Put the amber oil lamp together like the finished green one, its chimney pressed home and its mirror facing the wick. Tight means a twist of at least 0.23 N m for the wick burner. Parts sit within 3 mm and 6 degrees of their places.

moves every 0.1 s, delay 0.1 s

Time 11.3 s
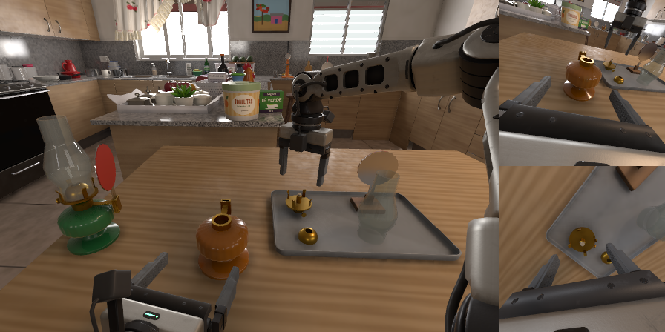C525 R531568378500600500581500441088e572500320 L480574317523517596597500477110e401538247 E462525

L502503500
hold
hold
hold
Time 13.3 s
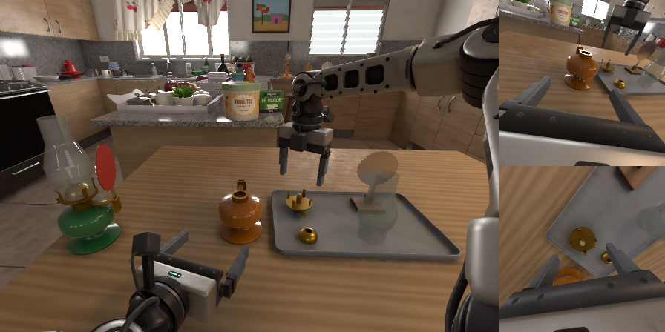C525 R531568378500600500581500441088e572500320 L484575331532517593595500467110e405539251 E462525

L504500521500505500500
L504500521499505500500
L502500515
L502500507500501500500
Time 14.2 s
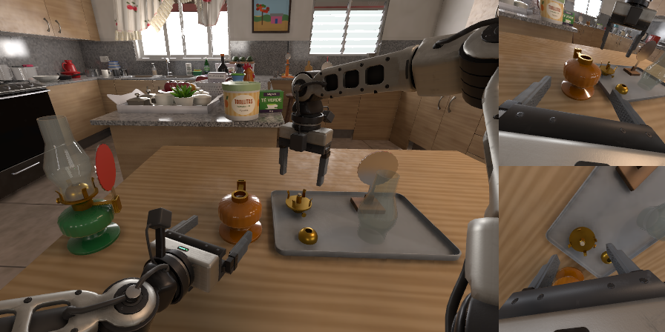C525 R531568378500600500581500441088e572500320 L485575341539518590592500461110e408540253 E462525

R501520500499499500500 L511505523500501500500
R501526500 L514507531501501500500
R501529500 L516508535
R500528500 L515507535
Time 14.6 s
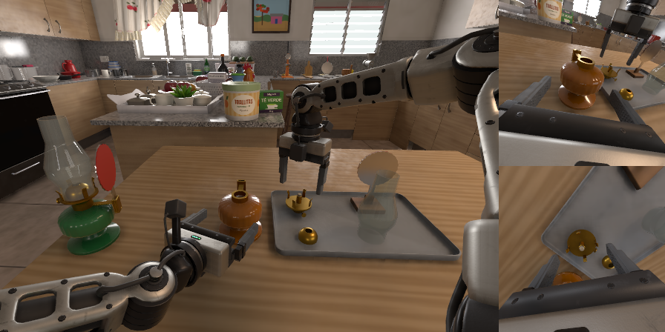C525 R531576378500600499581499442088e572503322 L489577351539517590592500460110e415543258 E462525

R500523500 L513505529
R500517500 L510504521
R500510500 L506503513
R500505500 L502502506
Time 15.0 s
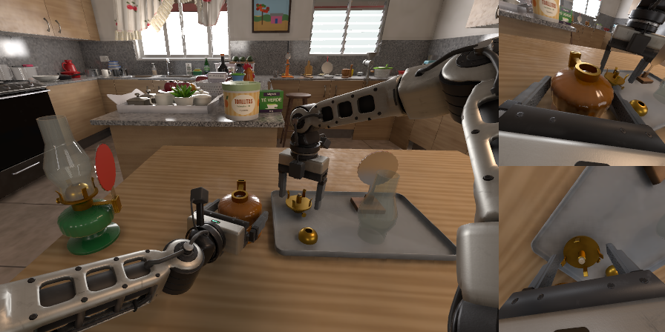C525 R532586378500600499581499442088e571506324 L495579364539517590592500460110e427548263 E462525

L500500502
hold
hold
R500500500500500500467 L500500500500500500480
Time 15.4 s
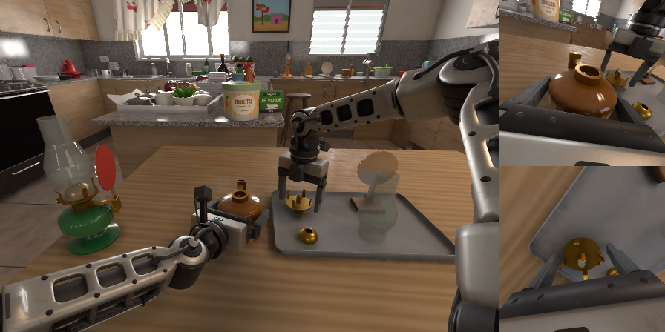C525 R532587378500600500581500442088e571507324 L496580365539517590592500460110e429548264 E462525

hold
hold
hold
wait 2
R500492500
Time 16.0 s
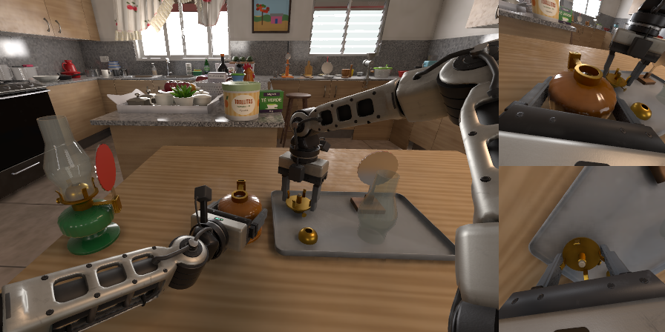C525 R532587378500600500581500442068e571507324 L496580365539517590592500460099e429548264 E462525

R499482500
R496468499500501500500
R491457496500503500500
R481454491500504500500
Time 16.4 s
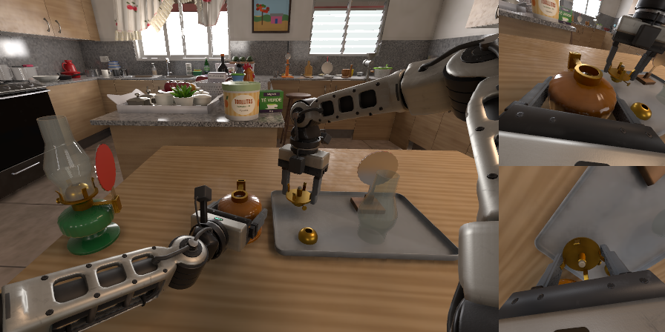C525 R531579378500600500581500441068e572504322 L496580365539517590592500460099e429548264 E462525

R471458487500505500500
R463468483500506500500
R456477480500507500500
R453487478499506500500e478492502
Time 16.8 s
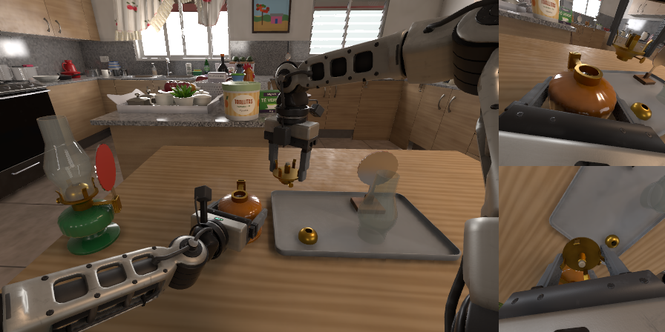C525 R519562373500600500576500435068e566495319 L496580365539517590592500460099e429549264 E462525

R453493478499505500500e482502508
R459500481500504501500e485507510
R467504485e488509510
R480506491e493509508
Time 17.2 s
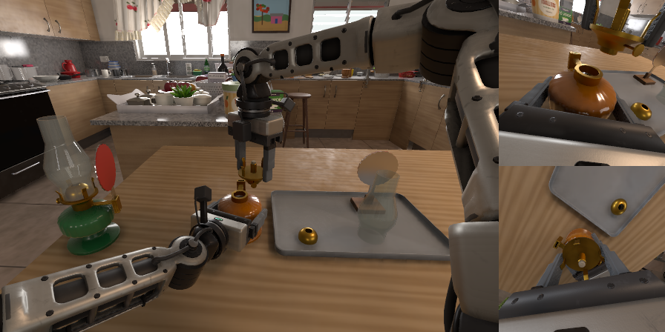C525 R499558363500600500571500429068e557494322 L496580365539517590592500460099e429548264 E462525

R491506496e498507506
R497504499e500504503
hold
R500501500
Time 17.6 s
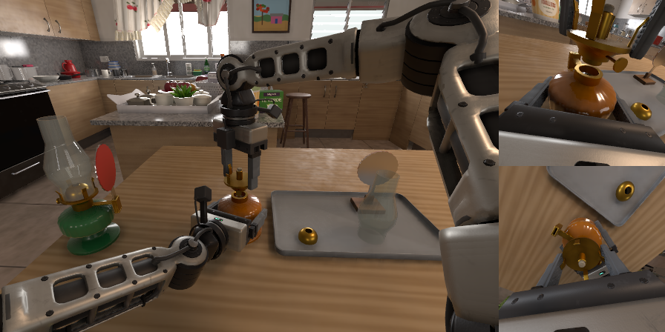C525 R494560361499600500570500429068e555497324 L496580365539517590592500460099e429549264 E462525

hold
hold
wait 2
R500500500500501499500
R500501499
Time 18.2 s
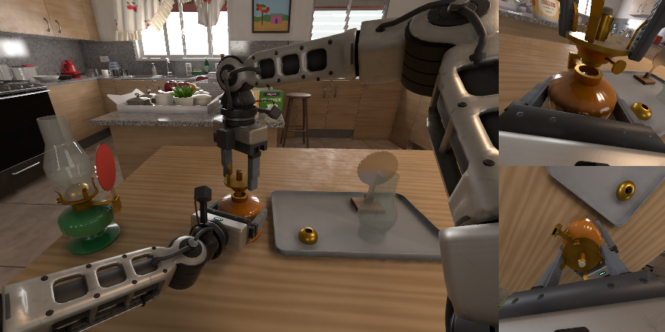C525 R494561361499600500570500429068e555497324 L496580365539517590592500460099e429549264 E462525

R500504499
R500505500
R500505500
R500505500
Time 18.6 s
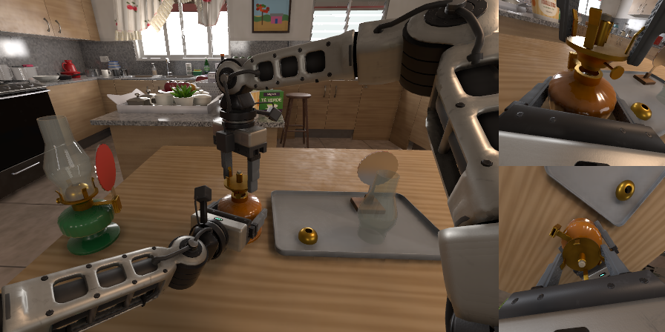C525 R494562361500600500570500428068e555497324 L496580365539517590592500460099e429548264 E462525

R500505500
hold
R500501500500501500500
hold
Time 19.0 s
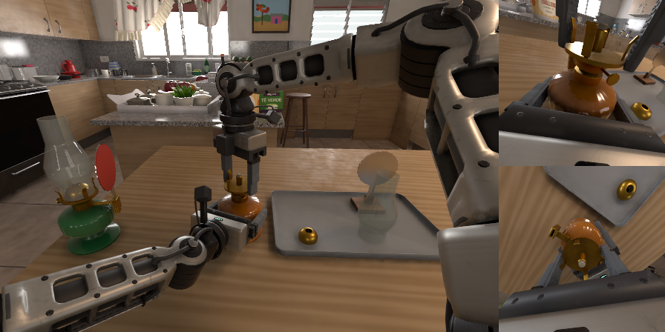C525 R494564361500600500570499428068e555497325 L496580365539517590592500460099e429548264 E462525

hold
R500502500500523500500
R500502500500546500500e501500500
R500502500500554500500
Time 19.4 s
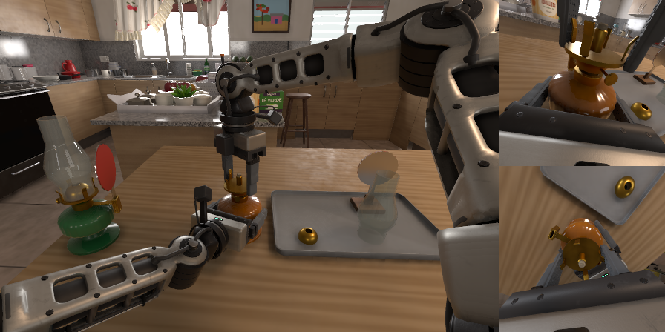C525 R494564361500600499559499419068e554496324 L496580365539517590592500460099e429548264 E462525

R500502500500555500500e502502500
R500502500500556500500
R500502501500556500500e502502501
R500502501500556500500
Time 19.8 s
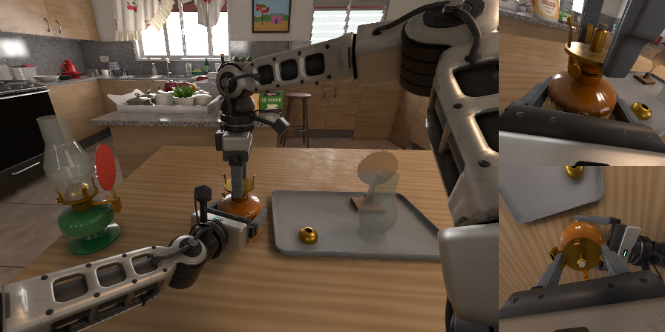C525 R494563361500600499482499402068e554496324 L496579365539517590592500460099e429548264 E462525

R500502501500555500500e502502501
R500502501500555500500
R501502501500556500500e500500500
R501502501500556499500e500501500
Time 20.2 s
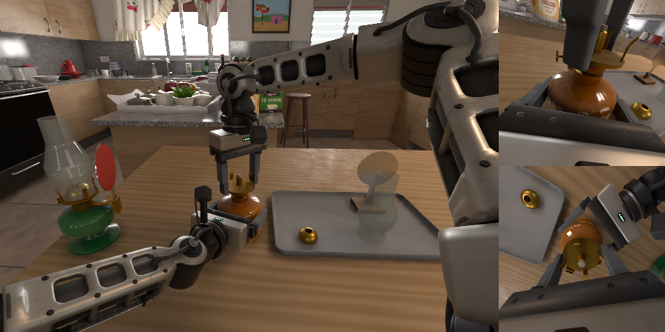C525 R493564361499600500415499447068e555496324 L496580365539517590592500460099e429548264 E462525

R501502501500556500500e501502501
R501502501500556500500e500500500
R501502501500555499500e499501501
R501502501500555499500e500501501
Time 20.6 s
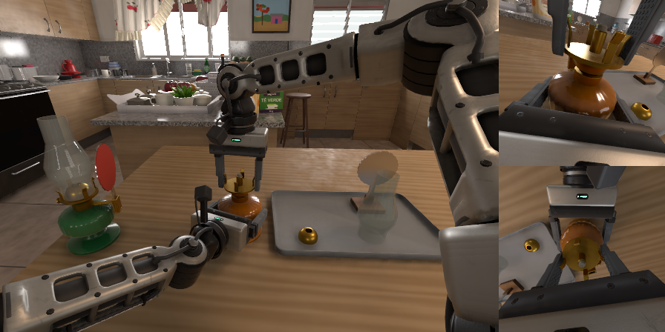C525 R493564361499600500404499527068e555496324 L496580365539517590592500460099e429548264 E462525

R502502501500556500500e501502502
R502502501500556500500e499500500
R502502501500556500500
R502502501500555500500
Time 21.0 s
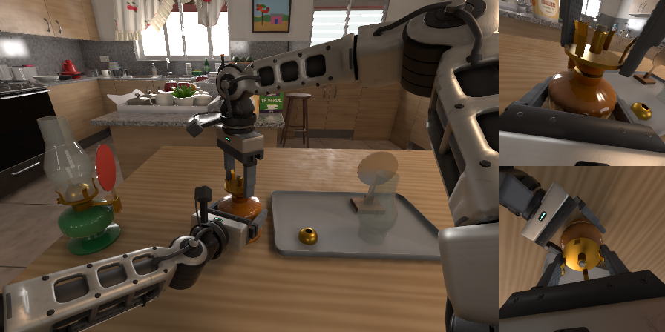C525 R493564361499600501455499589068e555497324 L496580365539517590592501460099e429548264 E462525

R502502501500552500500e494491495
R502502500500533499500
R502502500500512499524
hold
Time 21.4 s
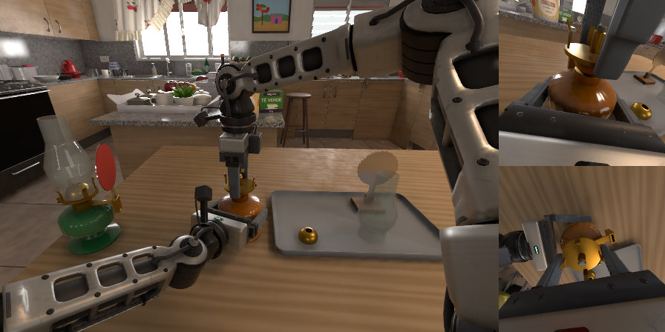C525 R493564361500600501521499598068e553493322 L496580365539517590592501460099e429548264 E462525

hold
hold
R499500500500497500500
R499500500500478500500
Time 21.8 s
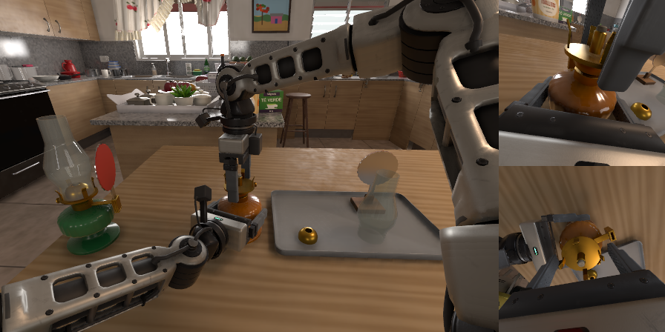C525 R494564361501600501523499597092e552493322 L496580365539517590592500460099e429548264 E462525

R500500500500459500500
R500500500500450500500e508511507
R500500500500448500500
R500500500500448500500
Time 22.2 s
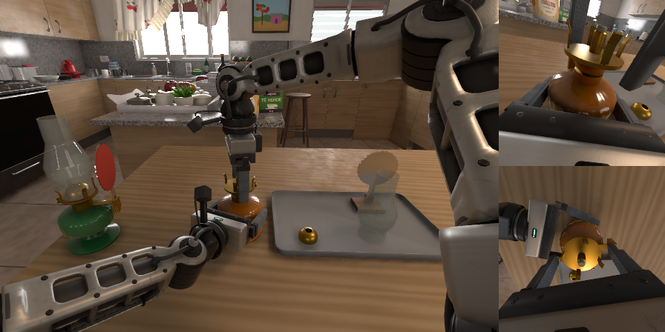C525 R494564361500600501472499596092e554496324 L496580365539517590592500460099e429549264 E462525

R500500500500448500500
R500500500500448500500e504511505
R500500500500448500500
R500500500500449500500
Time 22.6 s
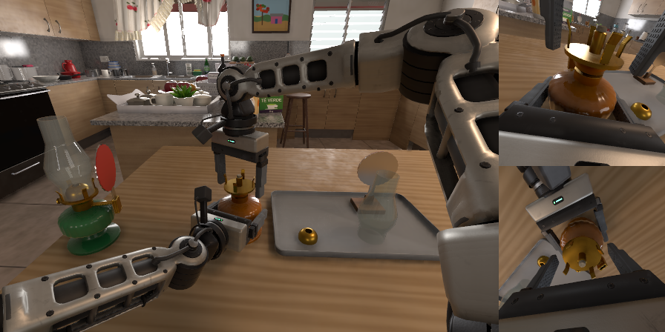C525 R494564361500600501412499548092e557500326 L496580365539517590592500460099e429548264 E462525

R500499500500449500500
R500500500500448500500e503510505
R500501500500448500500
R500500500500448500500
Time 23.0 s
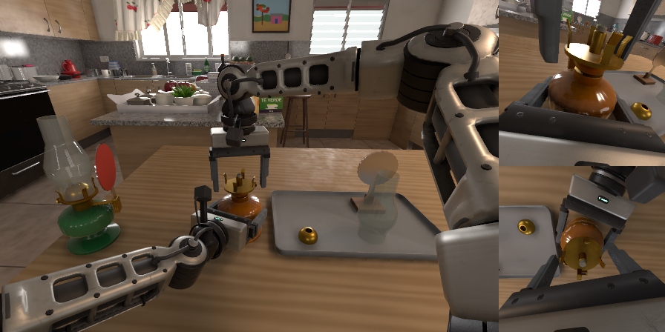C525 R494564361499600500404499472092e558503328 L496580365539517590592500460099e429548264 E462525

R500499500500448500500
R500500500500448500500e501507503
R500501500500448500500
R500500500500449500500
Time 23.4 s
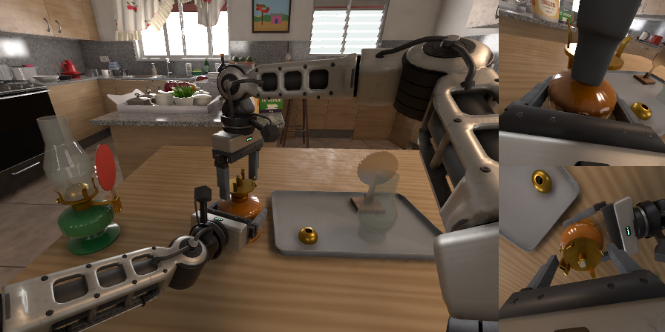C525 R494564361500600500452499412092e558506329 L496580365539517590592500460099e429548264 E462525

R500500500500449500500e501507503
R500500500500448500500e500502501
R500500500500448500500
R500500500500448500500
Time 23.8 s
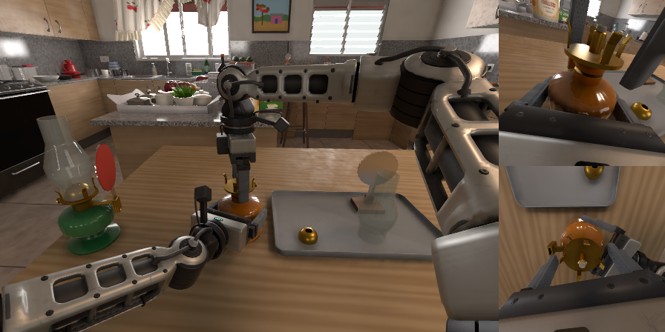C525 R494565361500600499528499404092e559508329 L496580365539517590592500460099e429549264 E462525

R500500500500448500500
R500500500500448500500e499498499
R500500500500452500500
R500500500500470500500
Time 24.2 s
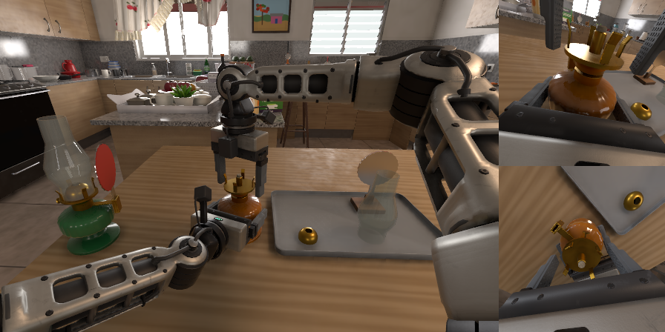C525 R494564361500600500588500452092e559508329 L496580365539517590592500460099e429548264 E462525

hold
hold
hold
R500500500500500500463
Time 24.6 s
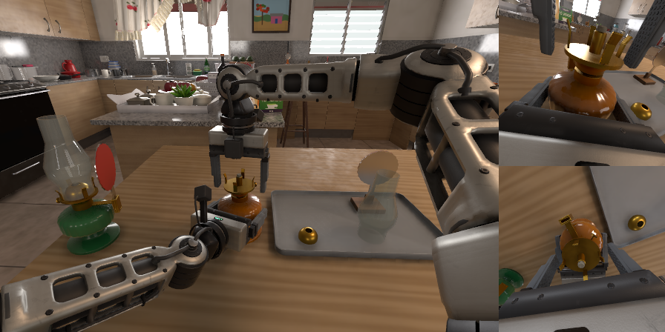C525 R494564361500600500597500477092e559508329 L496579365539517590592500460099e429548264 E462525

hold
hold
hold
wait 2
R500500500500521500500
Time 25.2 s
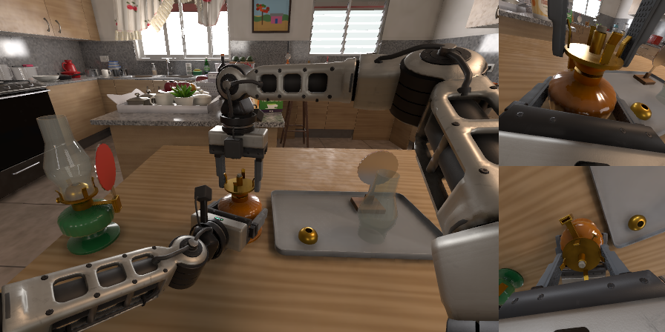C525 R494564361500600500597500477068e559508329 L496579365539517590592500460099e429548264 E462525

R500500500500543500500
R500500500500551500500
R500500500500551500500e499496499
R500500500500551500500
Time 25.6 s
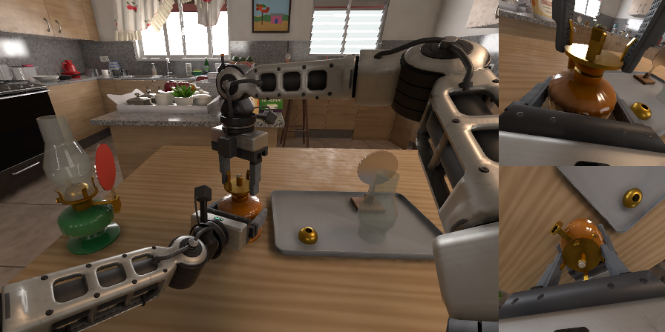C525 R494564361500600500574500432068e558505329 L496579365539517590592500460099e429548264 E462525

R500500500500551500500
R500500500500551500500
R500500500500551500500
R500500500500550500500e499496498
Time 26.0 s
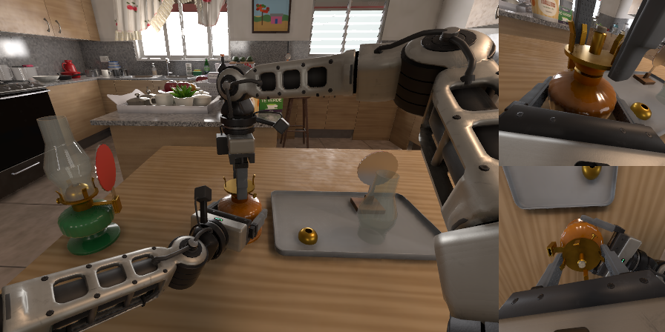C525 R494565361500600499506499400068e557503327 L496580365540517590592500460099e429549264 E462525

R500500501500550500500
R500500501500551500500
R500500501500552500500
R500501501500551500500
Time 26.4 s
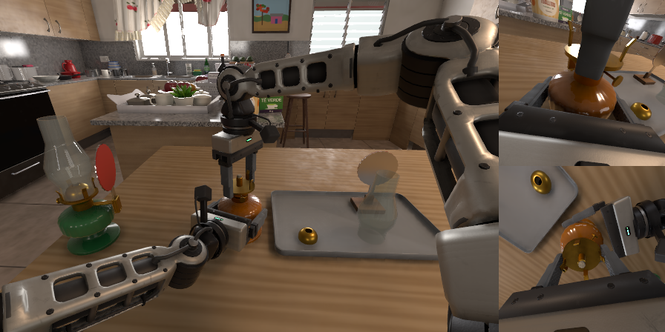C525 R494565361500600499435499424068e556500326 L496580365540517590592500460099e429548264 E462525

R500501501501551500500e497492496
R500501501501551500500
R500500501500551500500e500499499
R501500501500551500500e501502501
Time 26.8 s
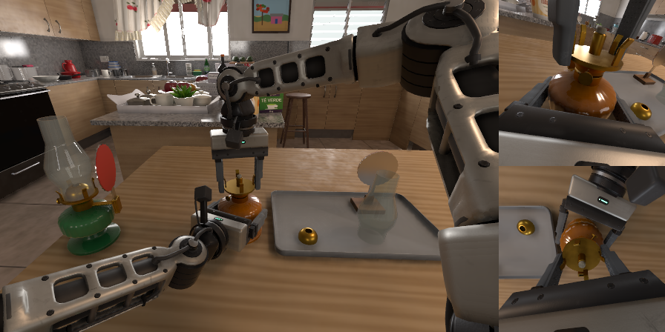C525 R494565361499600500400499491068e555496324 L496580365540517590592500460099e429549264 E462525

R501500501500551500500e501503501
R501501501500551500500
R501501501500551500500e500500500
R501501501500551500500e500500501
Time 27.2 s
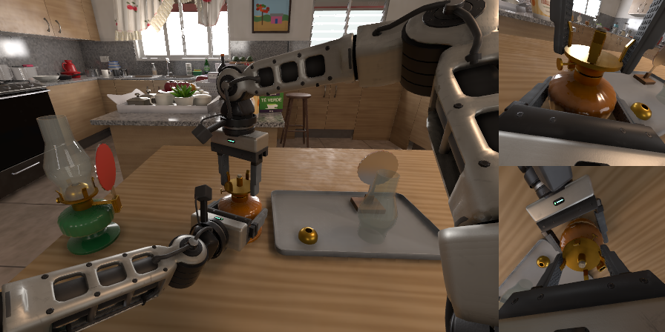C525 R493565361499600500422499563068e555496324 L496579365540517590592501460099e429548264 E462525

R501501501500551500500e500501501
R501501501500551500500e500500500
R501501501500547500500
R501500500500530500500
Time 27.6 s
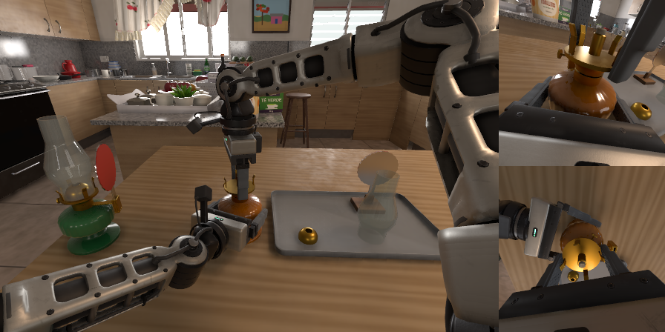C525 R493565361500600500488500599068e554496324 L496580365540517590592501460099e429548264 E462525

R501500500500511500524
hold
R501500500
hold
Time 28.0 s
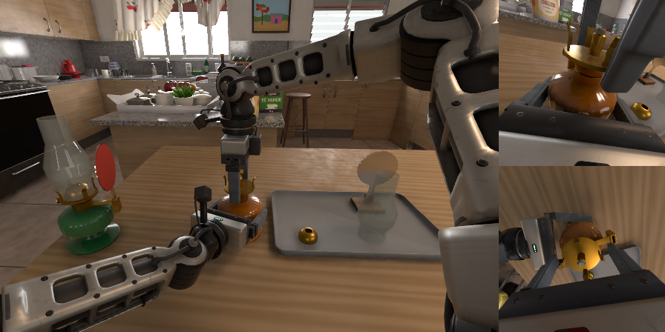C525 R494565361500600500515500599092e554495323 L496580365539517590592500460099e429549264 E462525

R500501500500496500500
R500500500500478500500e503507504
R500500500500459500500
R500500500500450500500
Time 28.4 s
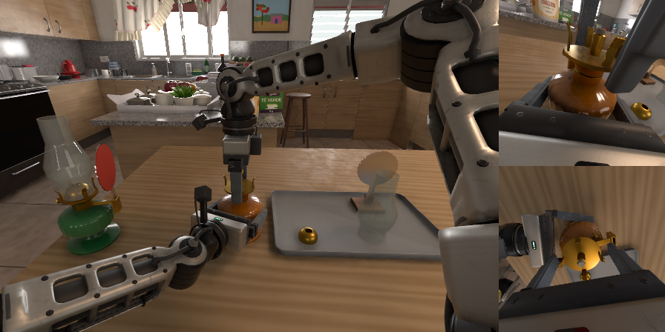C525 R494565361500600500500500600092e554496324 L496580365539517590592500460099e429548264 E462525

R499500500501448500500
R499500500500448500500e505511505
R500500500500448500500
R500500500500448500500
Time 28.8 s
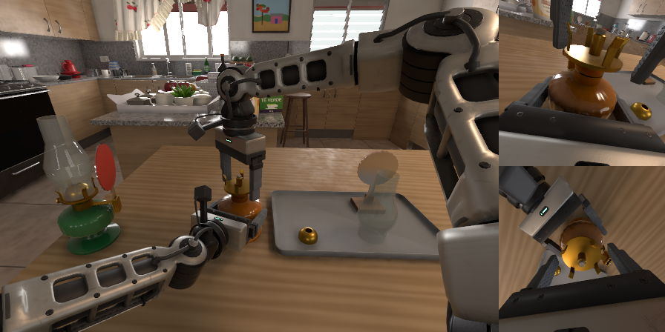C525 R494565361500600500431499572092e556500326 L496579365539517590592500460099e429548264 E462525

R500500499500448500500
R500501500500448500500e503508504
R500500500500448500500
R500500500500449500500
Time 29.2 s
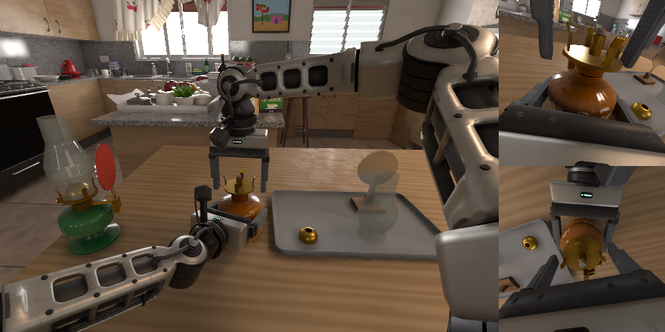C525 R494565361499600500400499502092e558503327 L496580365539517590592500460099e429548264 E462525

R500500500500449500500e503510504
R500500500500448500500
R500500500500448500500
R500500500500448500500
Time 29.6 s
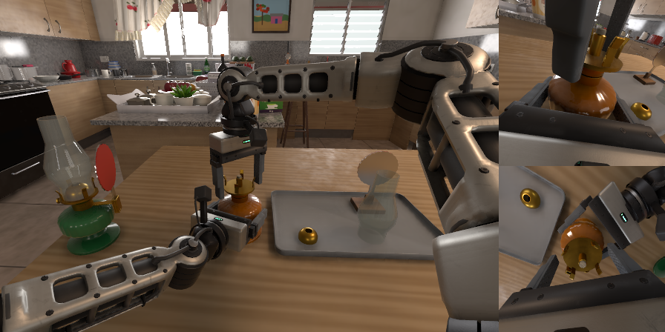C525 R494565361500600500428500431092e558507329 L496580365539517590592500460099e429548264 E462525

R500500500500448500500
R500500500500448500500
R500500500500449500500
R500500500500449500500
